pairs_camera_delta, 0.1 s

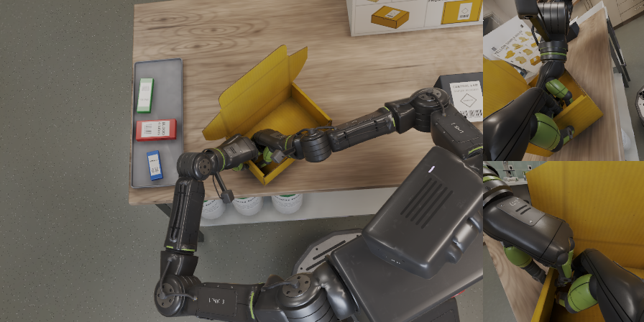R 31 -3 1369, -42 57 71, -54 -78 31, 9, tips 13 31 124, 15 65 126, 7 44 74, -10 41 66, -21 39 59. L 22 2 1347, 21 21 95, -79 61 4, 1, tips 19 -33 123, 17 -53 122, 7 -46 59, -10 -43 56, -22 -42 51. Base. Camera 2179, -10 -32 -94

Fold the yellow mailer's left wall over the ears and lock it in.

R: position x=+1 y=+0 z=-1 rotation rx=-1.1 ry=-1.3 rz=-2.1 grip=+10 thumb thumb_x=+8 thumb_y=-10 thumb_z=+1 index index_x=+0 index_y=+5 index_z=+0 middle middle_x=+0 middle_y=+0 middle_z=+0 ring ring_x=+0 ring_y=+0 ring_z=-1 little little_x=+0 little_y=+0 little_z=-1 | L: position x=+3 y=+7 z=+17 rotation rx=-1.1 ry=+0.4 rz=+0.1 grip=-1 thumb thumb_x=-1 thumb_y=-15 thumb_z=-5 index index_x=+2 index_y=+8 index_z=-4 middle middle_x=+0 middle_y=+0 middle_z=+4 ring ring_x=+0 ring_y=+0 ring_z=+1 little little_x=+0 little_y=+0 little_z=+0 | base forward=+0 left=+0 turn_left=+0.0
